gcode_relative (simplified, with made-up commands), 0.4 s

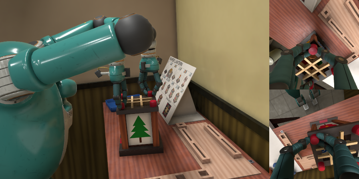R 335 -48 206, -1 0 -100, 39 92 0, 15, tips 0 -17 145, 12 14 146, -12 16 146. L 482 39 206, 0 1 -100, 54 -84 -1, 14, tips 0 15 145, 12 -17 146, -12 -15 146. Base. Camera 193 -922 506, 22 94 -27, 97 -25 -9

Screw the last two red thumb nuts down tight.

T1 G91 G1 X-0.5 Y1.2 Z-0.1 A-0.2 B-0.1 C-50.8 S0.3
T2 G91 G1 X-2.5 Y0.2 Z-0.1 A0.1 B0.4 C-51.0 S0.5
